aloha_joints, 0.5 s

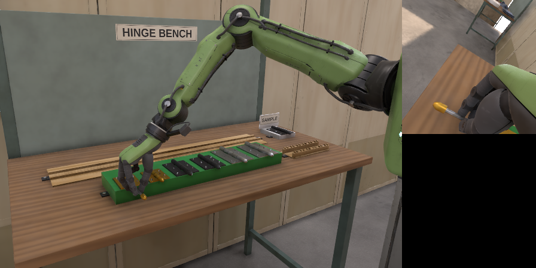R joints -48 129 94 0 130, 556 -413 57, 4 5 -100, 100 2 4, 2, tips 15 38 124, 24 54 126, 6 55 125, -10 43 56. Torso joints 651. Base. Camera 750 317 431, -44 -85 -29, -89 45 2
[-0.842, 2.257, 1.643, -0.006, 2.274, 0.02, 0.015, 0.038, 0.124, 0.024, 0.054, 0.126, 0.006, 0.055, 0.125, -0.010, 0.043, 0.056, 0.651, 0.000, 0.000, 0.000]

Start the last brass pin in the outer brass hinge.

[-0.862, 2.272, 1.625, 0.012, 2.303, 0.00, 0.017, 0.050, 0.120, 0.023, 0.046, 0.123, 0.006, 0.052, 0.124, -0.010, 0.043, 0.056, 0.651, 0.000, 0.000, 0.000]
